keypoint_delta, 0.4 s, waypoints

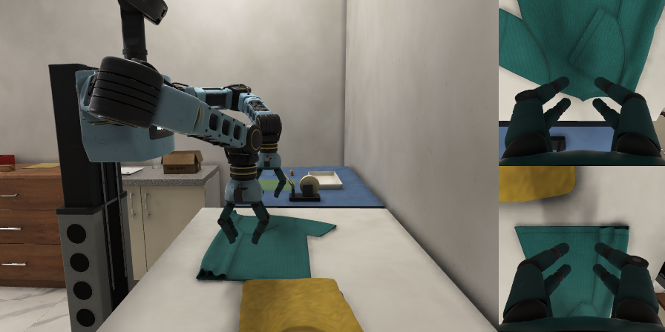R -19 294 794, -1 100 0, -99 -1 11, 35, tips 19 -25 131, 19 26 131, -19 25 131, -19 -25 131. L 56 284 1156, -1 100 1, -99 -1 11, 35, tips 18 25 131, 19 -25 131, -19 -25 131, -19 25 131. Base. Camera 1173, 0 17 99, 100 3 0

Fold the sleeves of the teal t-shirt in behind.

R621525487498500500507502499t500499501i500500500m500500500r500499500 L659535448497500500506500499t500500500i500500500m500499500r500500500 B500500500
